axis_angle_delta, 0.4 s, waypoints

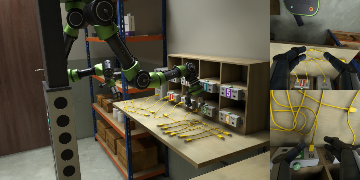R 648 -173 947, 8 23 -97, -29 94 20, 47, tips 0 -32 145, 12 32 147, -12 31 146. L 284 218 977, 27 0 -96, 0 100 0, 46, tips 0 32 145, 12 -32 146, -12 -31 146. Base. Camera -244 -1295 1402, 40 89 -23, 91 -42 -5

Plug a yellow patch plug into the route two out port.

right position: -5.5 5.7 0.4; rotation: -0.10 -0.06 0.99 32.3; gripper: 4.6; thumb: 0.0 0.0 0.0; index: 0.0 0.0 0.0; middle: 0.0 0.0 0.0
left position: 0.0 0.0 0.0; gripper: 4.7; thumb: 0.0 0.1 0.0; middle: 0.0 0.0 0.0
